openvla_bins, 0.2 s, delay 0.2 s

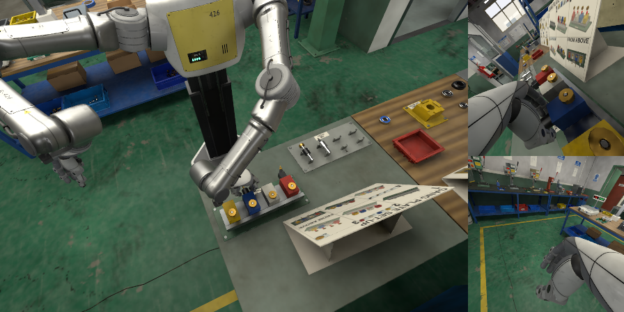R -459 70 662, -3 81 58, -88 -30 37, 33, tips 15 26 134, 26 75 135, 7 75 135, -11 43 71. L 45 136 874, 14 53 84, -92 38 -8, 31, tips 15 -26 134, 24 -71 135, 7 -75 135, -11 -45 63. Base. Camera 880, -9 -54 -84

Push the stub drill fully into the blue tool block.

128 128 128 128 128 128 81 128 128 128 128 128 128 128 128 128 128 128 128 128 127 127 128 128 128 85 128 128 128 129 127 128 128 128 128 128 128 128 128 128 128
